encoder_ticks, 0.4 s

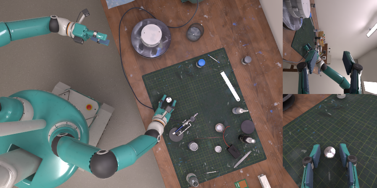R joints 56 17 114 95 34 37, 457 -546 21, 82 -4 -57, -5 -100 0, 43. L joints -18 46 90 95 57 134, 559 -169 199, 14 -99 0, 0 0 100, 59. Torso joints 364. Camera 352 -440 1149, 7 3 -100, 43 -90 0
2688,2245,3349,3124,2430,2469,43,1839,2576,3068,3131,2701,3575,59,364

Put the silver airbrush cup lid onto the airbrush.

2689,2249,3348,3125,2430,2470,0,1839,2577,3066,3131,2701,3576,59,364
